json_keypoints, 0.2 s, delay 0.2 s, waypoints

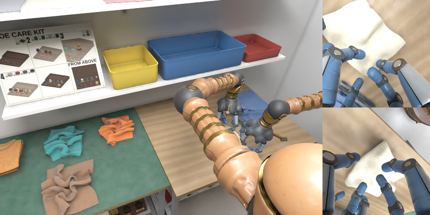R 536 -168 92, 22 6 -97, 8 99 8, 55, tips 0 -62 179, 30 0 176, 0 13 179, -47 0 179. L 690 -130 100, -10 7 -99, -4 100 7, 55, tips 0 13 179, 47 0 179, 0 -62 179, 11 0 151. Base. Camera 19 506 920, 72 -27 -64, -35 -94 1
{"right": {"points": [508.8, -175.5, 209.1, 532.8, -205.8, 89.4, 538.8, -131.1, 95.3], "thumb": [0.0, -62.1, 179.1], "index": [30.1, 0.1, 176.4], "middle": [-0.1, 12.6, 178.9], "ring": [-46.8, 0.2, 178.7]}, "left": {"points": [702.2, -138.0, 219.0, 688.8, -92.2, 102.7, 692.0, -167.0, 97.1], "thumb": [0.0, 12.8, 179.3], "index": [47.3, -0.1, 178.8], "middle": [0.0, -61.8, 178.8], "ring": [10.8, 0.1, 150.7]}, "base": [0.0, 0.0, 0.000]}

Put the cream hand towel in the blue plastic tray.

{"right": {"points": [507.0, -172.5, 200.6, 532.8, -200.9, 80.8, 539.9, -126.2, 88.4], "thumb": [0.0, -62.3, 179.1], "index": [16.1, 0.1, 169.4], "middle": [-0.1, 13.2, 179.6], "ring": [-47.4, 0.2, 178.6]}, "left": {"points": [707.8, -162.6, 205.7, 687.6, -115.0, 91.0, 691.2, -190.1, 84.1], "thumb": [0.0, 12.9, 179.1], "index": [47.3, -0.1, 178.2], "middle": [0.0, -62.7, 178.8], "ring": [18.8, 0.1, 143.7]}, "base": [-0.4, 0.1, 0.000]}
